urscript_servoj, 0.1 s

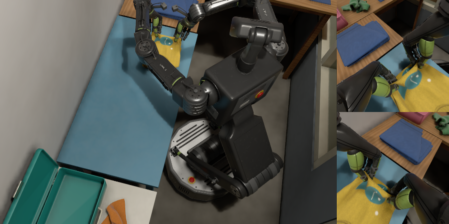R joints 95 31 -100 107 73 -72 126, 474 -32 869, -14 52 -84, 74 -52 -44, 2, tips 15 35 126, 21 51 126, 5 52 126, -12 48 122, -28 49 109. L joints 83 5 -75 40 95 -91 -21, 548 33 871, -47 23 -85, -37 82 43, 1, tips 17 -37 125, 21 -54 127, 5 -53 126, -13 -48 122, -28 -49 109. Torso joints 341. Base. Camera -374 745 2234, 34 -32 -89, -58 -81 7
servoj([1.6532, 0.5383, -1.7450, 1.8707, 1.2826, -1.2505, 2.1942]) # right
rq_move(249) # right
set_thumb([0.015, 0.035, 0.126]) # right
set_index([0.021, 0.051, 0.126]) # right
set_middle([0.005, 0.052, 0.126]) # right
set_ring([-0.012, 0.048, 0.122]) # right
set_little([-0.028, 0.049, 0.109]) # right
servoj([1.4500, 0.0888, -1.3152, 0.6985, 1.6557, -1.5832, -0.3666]) # left
rq_move(252) # left
set_thumb([0.017, -0.037, 0.125]) # left
set_index([0.021, -0.054, 0.127]) # left
set_middle([0.005, -0.053, 0.126]) # left
set_ring([-0.013, -0.048, 0.122]) # left
set_little([-0.028, -0.049, 0.109]) # left
set_torso([0.341])
set_base([0.000, 0.000, 0.0000])

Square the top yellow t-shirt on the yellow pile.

servoj([1.6526, 0.5395, -1.7443, 1.8703, 1.2811, -1.2551, 2.2068]) # right
rq_move(255) # right
set_thumb([0.020, 0.074, 0.107]) # right
set_index([0.019, 0.029, 0.116]) # right
set_middle([0.005, 0.041, 0.120]) # right
set_ring([-0.012, 0.047, 0.122]) # right
servoj([1.4552, 0.0613, -1.3154, 0.6532, 1.6552, -1.5902, -0.4001]) # left
rq_move(255) # left
set_thumb([0.020, -0.073, 0.107]) # left
set_index([0.019, -0.032, 0.116]) # left
set_middle([0.005, -0.042, 0.121]) # left
set_ring([-0.012, -0.047, 0.122]) # left
set_base([0.000, 0.000, -0.0001])
